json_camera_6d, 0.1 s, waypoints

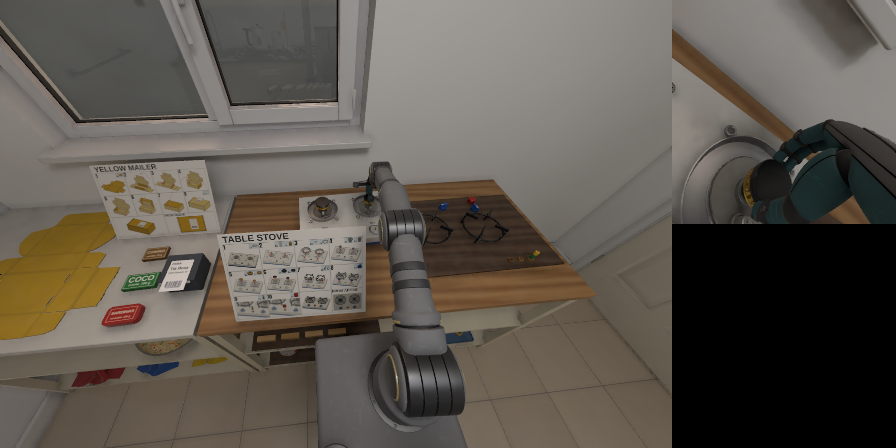R 140 -117 943, -1 70 72, 9 -72 69, 40, tips 13 11 105, 20 63 105, 6 64 105. Base. Head -6 49. Camera 755, 0 -66 -75
{"arm": {"position": [0.140, -0.117, 0.943], "rotation": [-0.996, -0.066, 0.054, 0.085, -0.715, 0.694], "gripper": 0.040, "thumb": [0.013, 0.011, 0.105], "index": [0.020, 0.063, 0.105], "middle": [0.006, 0.064, 0.105]}, "base": [0.000, 0.000, 0.000], "head": [-0.099, 0.851]}

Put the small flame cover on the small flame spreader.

{"arm": {"position": [0.140, -0.115, 0.941], "rotation": [-0.996, -0.062, 0.058, 0.085, -0.756, 0.649], "gripper": 0.025, "thumb": [0.014, 0.023, 0.104], "index": [0.020, 0.059, 0.104], "middle": [0.005, 0.057, 0.103]}, "base": [0.000, -0.001, 0.000], "head": [-0.109, 0.840]}
